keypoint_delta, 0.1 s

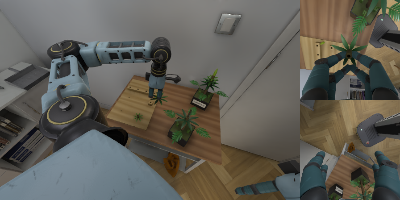R 306 388 8, 0 100 0, -98 0 -20, 112, tips 19 -66 131, 19 66 131, -19 66 131, -19 -66 131. L 26 407 371, -4 100 1, -16 0 -99, 7, tips 19 9 130, 19 -14 130, -19 -4 130, -19 6 130. Base. Head 49 50. Camera 636, 0 76 65, 100 0 0

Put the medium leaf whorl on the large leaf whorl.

R500500500500500500500499500m500500500 L552458450501499508501499493t500480489i500527484m500527481r500473482 B500500500
